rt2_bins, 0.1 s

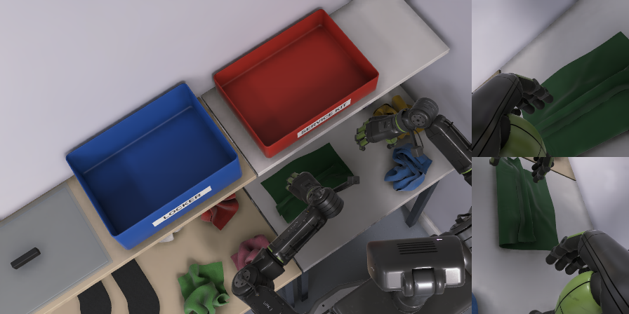R 442 -294 91, 1 0 -100, 58 82 0, 62, tips 15 8 124, 21 85 125, 4 85 125, -12 86 121, -27 88 109. L 445 -53 60, 0 0 -100, -100 0 0, 77, tips 15 0 125, 21 -93 126, 4 -92 126, -12 -93 121, -28 -92 108. Base. Camera -57 321 1932, 36 -13 -92, -55 -83 -10

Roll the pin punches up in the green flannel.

0 128 128 128 128 128 128 90 128 128 128 128 128 128 128 128 128 128 128 128 128 128 128 128 128 126 128 128 128 66 128 127 128 128 130 128 128 129 128 128 129 128 128 128 128 128 128 128
